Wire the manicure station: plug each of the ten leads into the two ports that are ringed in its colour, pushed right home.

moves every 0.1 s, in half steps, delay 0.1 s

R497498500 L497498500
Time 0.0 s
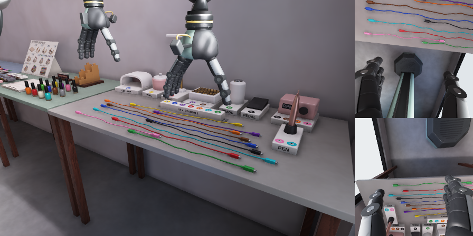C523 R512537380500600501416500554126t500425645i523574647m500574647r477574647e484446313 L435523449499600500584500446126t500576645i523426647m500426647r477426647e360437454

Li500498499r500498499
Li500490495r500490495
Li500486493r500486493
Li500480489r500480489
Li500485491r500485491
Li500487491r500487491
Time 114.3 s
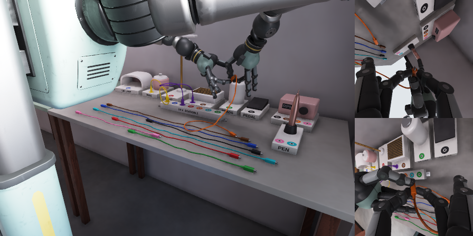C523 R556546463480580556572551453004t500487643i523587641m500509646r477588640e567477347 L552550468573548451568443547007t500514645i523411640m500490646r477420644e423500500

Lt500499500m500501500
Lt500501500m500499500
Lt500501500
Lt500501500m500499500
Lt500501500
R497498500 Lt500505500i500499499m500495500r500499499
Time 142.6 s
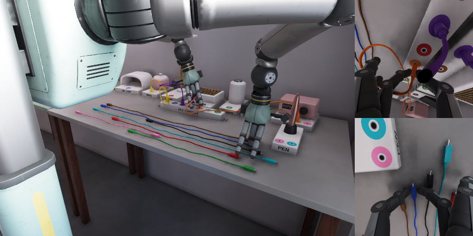C523 R566593417499600499444499417014t500483644i523598633m500514646r477600632e569486353 L526583495532592476529514595004t500511643i523422645m500489646r477422645e433500494

Rt500499501 L494526499500500500500
L494526499
Rt500499501 L494520499
hold
hold
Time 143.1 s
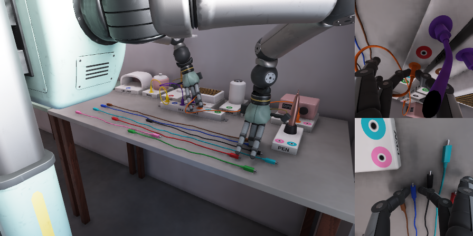C523 R566593417500600500444499417016t500482645i523598633m500516647r477600631e569487353 L526584496533591476529514595004t500510642i523422645m500489646r477422645e433501494

hold
Rt500502501i500504496m500496500r500502498 L496508498
Rt500504500m500495500 L496498498
Rt500504500m500495500 L497496500
R497504495t500504500m500495500
Rt500504500m500499500
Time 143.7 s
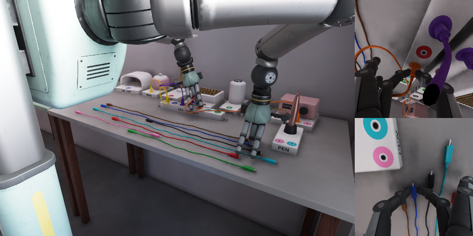C523 R567593418500600500444499417010t500485645i523598633m500513647r477599632e569487352 L526584496532592476529515594004t500510642i523422645m500489647r477422645e433500494

Rt500501500m500497499
Rt500504498i500503497m500493497r500502498
Rt500506497i500499500m500488495r500499501
Rt500508497i500497503m500487494r500495504
Ri500496503m500488495r500494505
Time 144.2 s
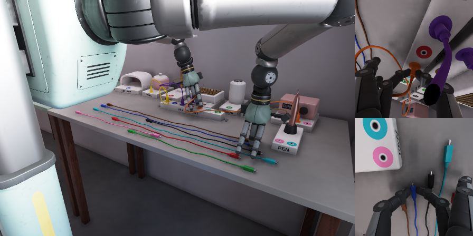C523 R567593418499600500444499417007t500486644i523595635m500510646r477598633e569487352 L526584496532592476529514595004t500510642i523422645m500489647r477422645e433500494

Ri500496503r500493505 Lt500466476m500554448
Ri500496503 Lt500476485i500494497m500544466r500493497
Ri500496503r500496503 Lt500499498i500483490m500513491r500484490
Rr500495503 Lt500517503i500482489m500487500r500482489
Lt500520503m500482500
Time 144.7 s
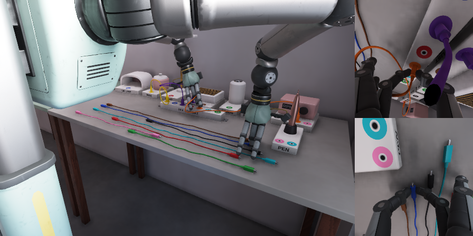C523 R566593418499600499444499417007t500486644i523589640m500510646r477591639e569487352 L526584495532592476529514595009t500514642i523409638m500487646r477410638e433500494

Rr500497502 Lt500521503i500488491m500480501r500489492
Rr500496503 L498498497t500510501m500489500r500492494
Lt500503500m500497500
Rr500498501 Lm500501500
Rr500499500 Lm500502500
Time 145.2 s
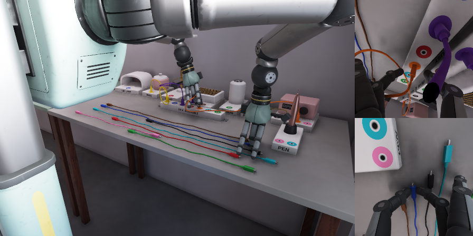C523 R567593418499600499444499417007t500486644i523589640m500510646r477588641e569486353 L526584496532592476529514595042t500530645i523397629m500471647r477398630e433500494

L494496499r500499499
L490486502
L482472510
L474456523
L470444538r500498498
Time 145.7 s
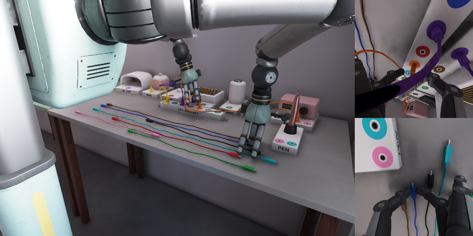C523 R567593418499600499444498417007t500486644i523589640m500510646r477586642e569486353 L524580497532592476529514595041t500530645i523397629m500472647r477399631e431499496

L479438557
L488440562
L494426543
L496412512
L496402498e504436492
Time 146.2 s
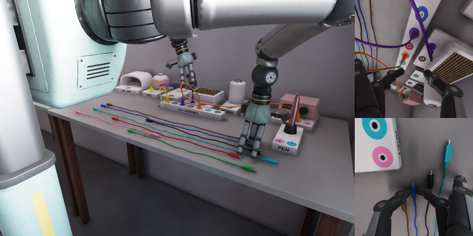C523 R567593418499600499444498417007t500486644i523589640m500510646r477586642e569486353 L520562510532592476529514595041t500530645i523398630m500472647r477399631e429488497

L495404496e505426487
L496402498e506422481
L496412498e509436479
L497444500e510460483
hold
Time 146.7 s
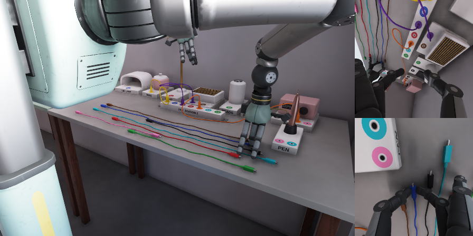C523 R566593418498600499444498417007t500486644i523589640m500510646r477586642e569486353 L520537510532592477529514595041t500530645i523398629m500472647r477399631e428470494

hold
hold
hold
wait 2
L496500498
hold
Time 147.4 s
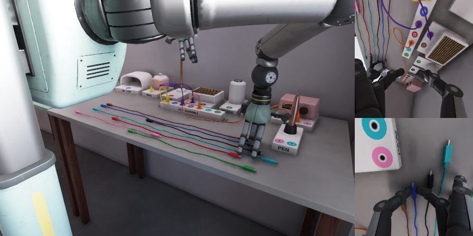C523 R566593418499600499444498417007t500486644i523589640m500510646r477586642e569486353 L520537510532592476529514595041t500530645i523398629m500472647r477399631e429468494

hold
L498498497
hold
R495494496 L490496502505508497500
R495478496 L474494511511522492500
R490458507503498500500 L453488521519538485500
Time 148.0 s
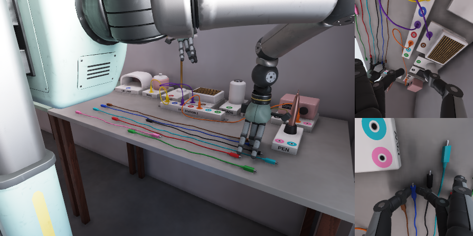C523 R566592417498600498444498417007t500486644i523589640m500510646r477584643e569486353 L519537510532592477534511593041t500530645i523398629m500472647r477399631e428468494

R481440521505496504500 L436482530528552478500
R464432542509492509500 L418478540536562475500
R447436567512488514500 L402476549539564475500
R436444584513486518500 L394474555540564477500
R433454589514486517500 L394474555541564481500
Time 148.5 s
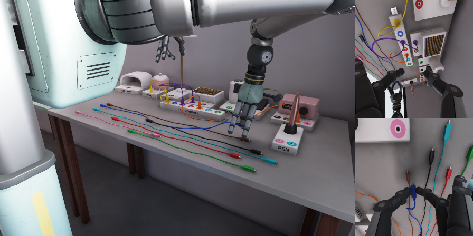C523 R557576429490599506450500413007t500486645i523589640m500510646r477583644e568482354 L499532521541590485575476562041t500530645i523398629m500472647r477399631e402463503

R431460590516486516500e496486557 L394474555543564482500e394478496
R429460591517486517500e494486558 L393472556545564483500e394480489
R429458591517486517500e493492559 L388472556547564484500e396488485
R428460592517486517500e493496556 L388474556547564484500
R431462590519486516500 L402478549542556487500
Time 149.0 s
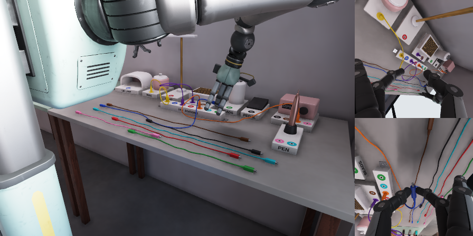C523 R538565454473595517462506408007t500486645i523589640m500510646r477583644e567478368 L470525536550586495586450494041t500530645i523398629m500472647r477399631e370458502

R431460590519486516500 L418482540538546491500
R433460589520486515500 L447492525530536494500
R433462589520488515500 L482506505520526498500
R431462590520488515500t500508497m500490496r500505497 L504510495513516498500
R434462588522488514500e476506560 L509508491
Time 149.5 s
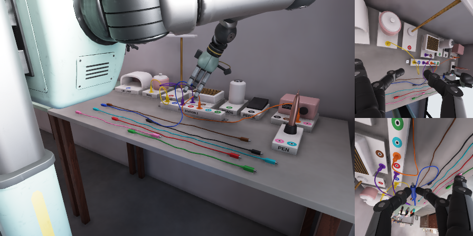C523 R518554480457586528472517406007t500486644i523589640m500510646r477583644e564479383 L456523544555583500573452451041t500530645i523398629m500472647r477399631e354459498

R433462589522488514500e477506558 L507502493
R431460590522490514500e472510561
R428460589522490514500
R430460588524490513500 L499498498
R431460590524490513500
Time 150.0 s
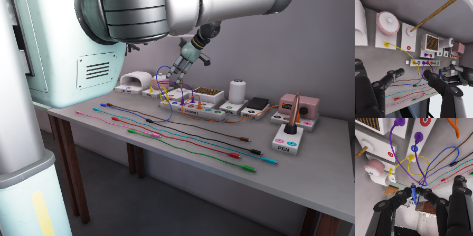C523 R499544505443573539479533408007t500486644i523589640m500511646r477586642e557481400 L457524543556583500572452450041t500530645i523398629m500472647r477399631e354460498

R433462589524490513500
R428462589524492513500
R429466587524492513500
R430472578522492511500
R439482562519496509500
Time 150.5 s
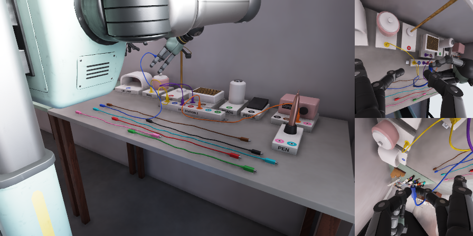C523 R480534530432557546483549415007t500486644i523589640m500511646r477586642e544486417 L457524543556583500572452450041t500530645i523398629m500472647r477399631e354460498

R449490546516498509500
R463496531512498506500
R474502518507498503500
R484500509
R493500500
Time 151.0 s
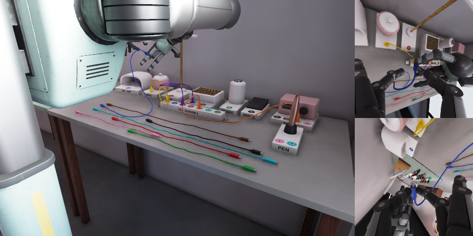C523 R468533541428548549483557419007t500486644i523589640m500511646r477586642e533490427 L457524543556583500572452450041t500530645i523398629m500472647r477399631e354460498

hold
hold
hold
R500498497
hold
hold
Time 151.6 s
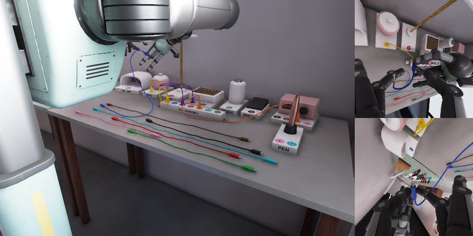C523 R468533541428548550483557419007t500486644i523589640m500511646r477586642e533491427 L457524543556583500572452450041t500530645i523398629m500472647r477399631e354460498

hold
hold
R504496495 L504496495
R505496494
hold
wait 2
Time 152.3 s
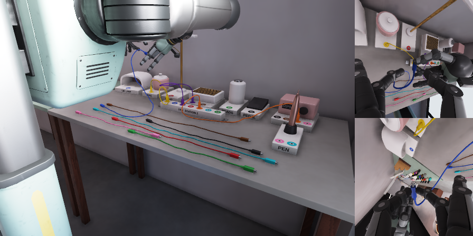C523 R468533541428548550482557419007t500486644i523589640m500511646r477586642e533490427 L457524543556583500572452450041t500530645i523398629m500472647r477399631e354460498

L504508495499498498500t500498500m500502500r500498498
L509518491497496492500t500495500m500505500
L511522492496496491500
L510522493496496491500t500495500m500505500
R499498496 L511522492t500495500m500505500
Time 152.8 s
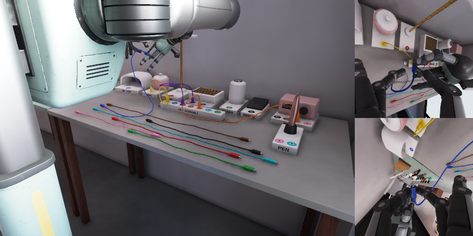C523 R468533541428548550483557419007t500486644i523589640m500511646r477586642e533490427 L459528542559581499571448453034t500527645i523398629m500475647r477400631e353463499

L513520491499500498500t500495500m500505500
L511512492t500495500m500505500
L507506495t500495500m500505500
L502502496t500495500m500505500
Lt500495500m500505500
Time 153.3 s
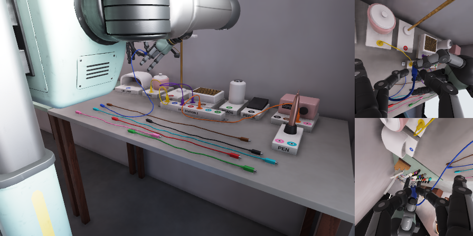C523 R468533541428548550482557419007t500486644i523589640m500511646r477586642e533490427 L461532541561579499570446454020t500520645i523398629m500482647r477400631e353466500

Lt500495500m500505500
Lt500495500m500505500
Lt500495500m500505500
Lt500499500m500501500
Lt500485493i500501501m500524487r500499499
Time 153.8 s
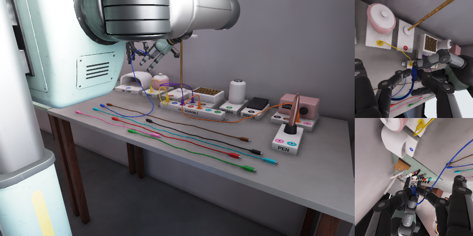C523 R468533541428548550483557419007t500486644i523589640m500511646r477586642e533490427 L461532541561579499570445454009t500515645i523398629m500488647r477400631e353466500

Lt500470482i500504504m500543468r500502502
Lt500461471i500507506m500552450r500505504
Li500507506r500507505
Li500507505r500507505
Lt500463473i500507505r500507505
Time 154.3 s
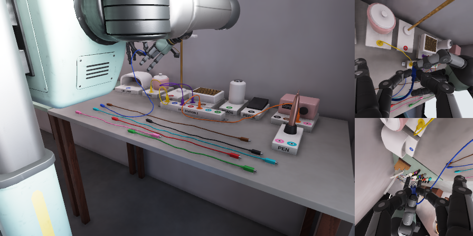C523 R468533541428548550483557419007t500486644i523589640m500511646r477586642e533490427 L461533541561579499570446454004t500512643i523404635m500490646r477406636e353466500

Lr500507504
Rt500507497m500491497 Lt500464474i500507504r500507504
Rt500503499m500496499r500501499
Rt500499500m500500499r500501500 Li500505503r500506503
Rm500500499 Li500505503r500506503
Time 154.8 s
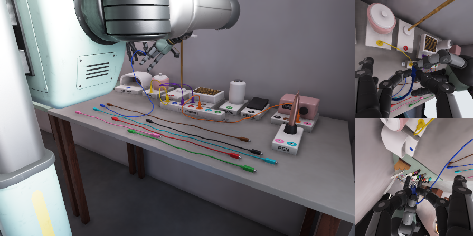C523 R468533541428548550483557419007t500486644i523589640m500511647r477585642e533490427 L461533541561579499570446454004t500512643i523414641m500490646r477415642e353466500

Rt500499500m500501500r500501499
Rt500499500m500501500 Lr500504502
Rt500497500i500501499m500503500
Rt500493500i500504497m500507500r500505497
Rt500490500i500509493m500510500r500511493
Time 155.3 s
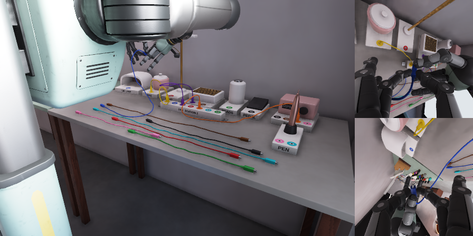C523 R468533541428548550482557419013t500483645i523588641m500514646r477586642e533490427 L461533541561579499570446454004t500512643i523418644m500490646r477421645e353466500

Rt500488500i500509494m500512500r500511492
Rt500490500m500510500r500510492
Rt500494500i500509492r500507494
Ri500506495r500507494
Ri500506495r500507494
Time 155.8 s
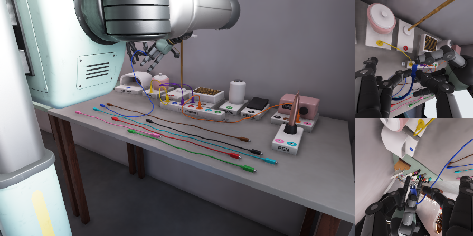C523 R468533541428548550482557419039t500471645i523598633m500527647r477597634e533490427 L461532541561579499570446454004t500512643i523418644m500490646r477422645e353466500

Rr500504496
Rr500504496
Rr500502498
R509494491 L492494499
R519486485 L481490504
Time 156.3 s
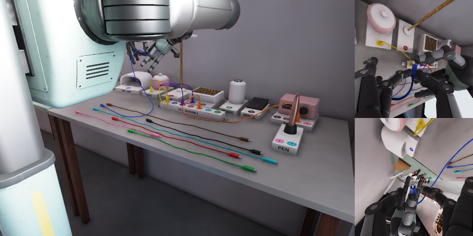C523 R468533541428548550483557419040t500470645i523602629m500528647r477602629e533490427 L461532541561579499570446454004t500512643i523418644m500490646r477422645e353466500

R532474480 L469492512494488502500
R544462479 L460500523483472504500
R551450489 L456512538470454506500
R550444499 L456526548461440508500e509506506
R555446484504500495500 L459536556460432509500
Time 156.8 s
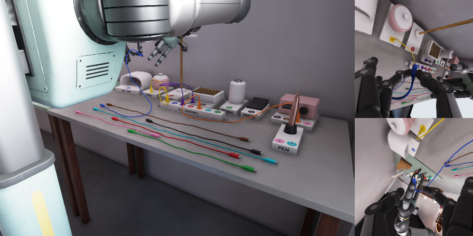C523 R479523537428548550482557420040t500470645i523602629m500528647r477603629e539486422 L451534548558581501580443482004t500512643i523418644m500490646r477422645e350467499

R560450453506498488500 L460542558460428509500
R561472423509494481500 L466542553461426508500
R563496405510492476500 L467544555463424506500
R561514399512492472500e555470418 L467544557465424505500
R558518401511490470500 L466546556468426503500
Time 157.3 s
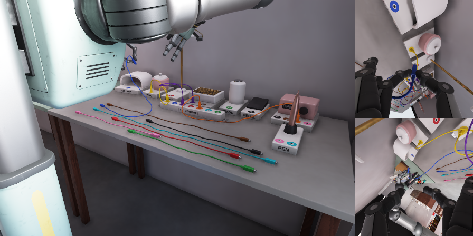C523 R495517521434556551495564424040t500470645i523602629m500528647r477603629e551477408 L441546565549587507569456557004t500512643i523418644m500490646r477422645e354471502

R556520402509490471500 L466544556468424500500
R558520401509490471500 L464546557468422500500
R559520400509490471500 L469548556468422500500
R560518401508488470500 L471550552470422499500
R559520400508488470500 L470556548472420498500
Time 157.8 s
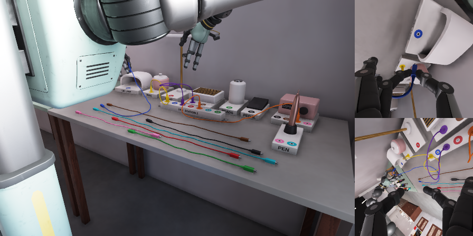C523 R513523492448568552523570432040t500470645i523602629m500528647r477603629e564471378 L430561582540590513504484599004t500512643i523418644m500490646r477422645e365481507

R558520401507488471500 L474560543476422497500
R556520402507488471500e509492415 L480558531480432497500
R557520404507486471500 L488552518483442497500
R555518405507486471500 L495538506489458498500
R558520401505486469500 L499530498493472497500
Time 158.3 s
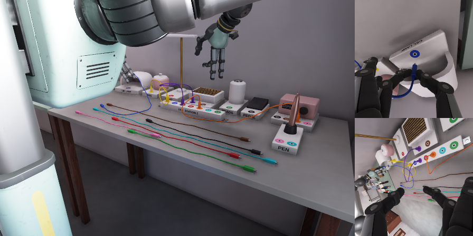C523 R529529467463576553549564441040t500470645i523602629m500528647r477603629e566471352 L426576590533593518448502585004t500512643i523418644m500490646r477422645e373491509

R558520401504486471500 L500518497497484500500
R557520404504488471500 L499510496
R550518414502488474500
R541516430501490477500 L498500497
R530510449501492484500
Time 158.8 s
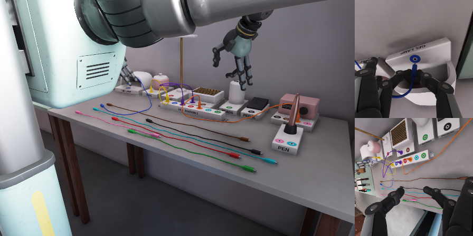C523 R543534444476582552568552449040t500470645i523602629m500528647r477603629e565477333 L426579590532593520442503581004t500512643i523418644m500490646r477422645e373493509

R521506463500494490500
R513504476
R507502485 L499498498
R501500492499500498500
hold
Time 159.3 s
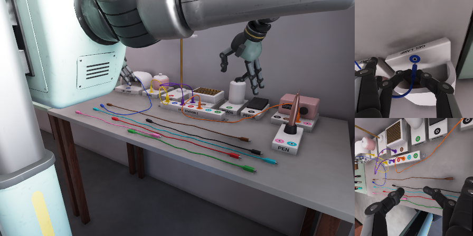C523 R547536437479583552573548452040t500470645i523602629m500528647r477603629e563482325 L426579590532593520442503581004t500512643i523418644m500490646r477422645e374493509

hold
hold
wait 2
R497498500
L496498498
hold
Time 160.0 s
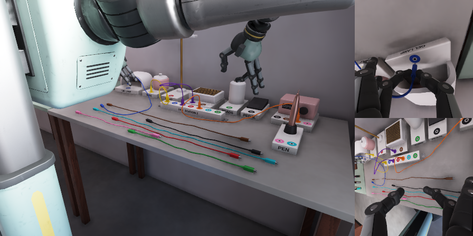C523 R547536437480583551574547452040t500470645i523602629m500528647r477603629e563481325 L426579590532593520442503581004t500512643i523418644m500490646r477422645e374493509

L499498498
hold
L498502497498502497500
L493512497490506492500
L494516499486506490500
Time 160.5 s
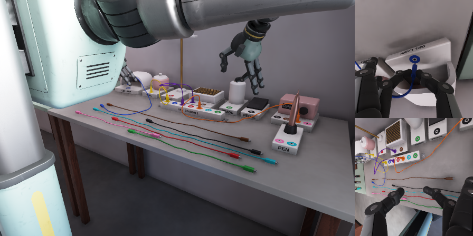C523 R547536437480583551574547452040t500470645i523602629m500528647r477603629e563481325 L425580590534593518443505582004t500512643i523418644m500490646r477422645e374493509

R500500500 L500510500493504493500
L500508497
L498510494
L497512495
L498514497
